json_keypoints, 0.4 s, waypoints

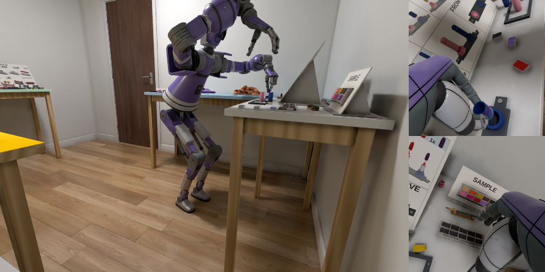R 562 -204 1069, 0 0 -100, 100 0 0, 96, tips 15 -12 123, 21 106 124, 4 106 125, -13 107 122. L 427 279 918, -1 0 -100, -81 59 0, 7, tips 15 -32 124, 15 -63 125, 7 -44 63, -10 -42 56. Base. Camera 921 -1020 929, -61 75 -26, 78 63 2
{"right": {"points": [562.0, -204.1, 1189.2, 504.1, -204.1, 1069.1, 620.1, -204.2, 1069.2], "thumb": [14.9, -12.0, 123.1], "index": [21.1, 105.6, 124.2], "middle": [3.9, 106.3, 125.3], "ring": [-12.6, 106.7, 121.6]}, "left": {"points": [427.5, 279.0, 1037.5, 416.1, 286.8, 917.6, 437.7, 271.1, 917.5], "thumb": [15.1, -31.9, 124.3], "index": [15.5, -63.1, 125.3], "middle": [6.6, -44.2, 62.8], "ring": [-9.9, -42.3, 56.0]}, "base": [0.0, 0.0, 0.000]}

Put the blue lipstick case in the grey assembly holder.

{"left": {"points": [428.1, 280.8, 1023.4, 419.8, 285.8, 903.4, 436.0, 274.0, 903.4], "thumb": [16.0, -43.3, 121.3], "index": [17.2, -51.8, 121.9], "middle": [6.5, -44.2, 62.7], "ring": [-9.9, -41.9, 56.5]}, "base": [0.1, -0.1, 0.000]}
